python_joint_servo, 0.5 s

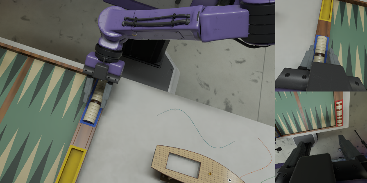R joints 164 64 44 92 58 148 141, 422 -408 273, 0 0 -100, 0 -100 0, 94. L joints 127 -1 64 112 49 83 -86, 457 -71 46, 70 1 -71, 1 -100 0, 39. Torso joints 594. Camera 710 18 754, -41 2 -91, -28 95 14
right.servo_j([2.859, 1.112, 0.776, 1.608, 1.013, 2.589, 2.469])
right.gripper.move(0.094)
left.servo_j([2.217, -0.012, 1.122, 1.958, 0.848, 1.451, -1.502])
left.gripper.move(0.039)
torso.move(0.594)

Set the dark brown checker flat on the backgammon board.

left.servo_j([2.200, -0.023, 1.101, 1.965, 0.814, 1.438, -1.467])
